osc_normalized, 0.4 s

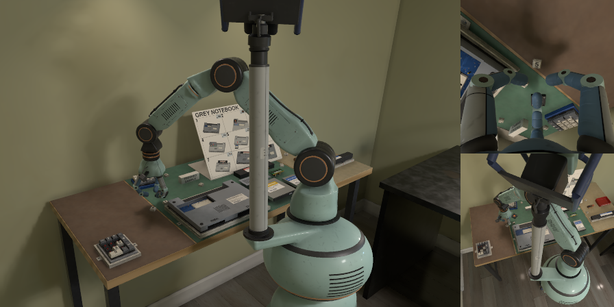R 319 446 907, 1 0 -100, 85 53 0, 32, tips 0 -25 133, 21 12 133, -21 12 133. Base. Camera -958 622 1617, 86 -32 -39, -33 -94 3

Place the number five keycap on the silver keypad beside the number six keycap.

[0.000, 0.000, 0.000, -0.006, 0.014, 0.112, 0.54, 0.000, 0.000, 0.000, 0.000, 0.000, 0.000, 0.000, 0.000, 0.000, 0.000, 0.000, 0.000]
